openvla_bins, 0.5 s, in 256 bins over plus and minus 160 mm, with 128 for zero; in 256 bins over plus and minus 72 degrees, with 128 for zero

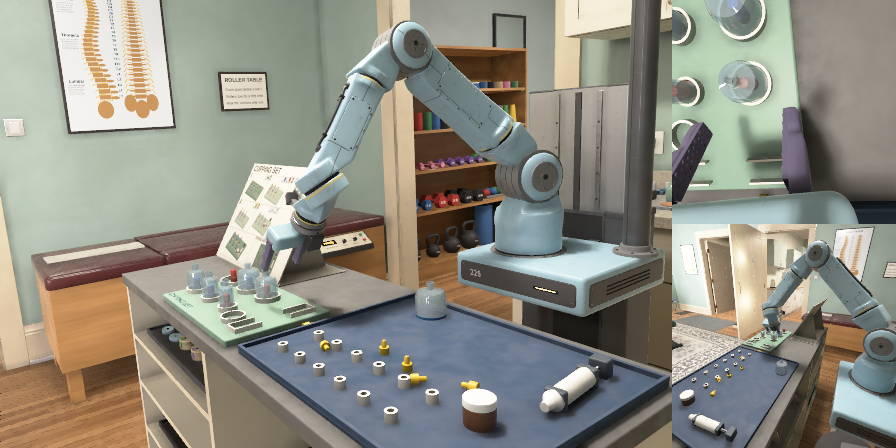R -85 70 1115, -30 75 59, 78 -16 60, 65. Base. Camera 373, -6 -98 -18

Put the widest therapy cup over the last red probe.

216 127 82 127 150 130 232 128 128 128
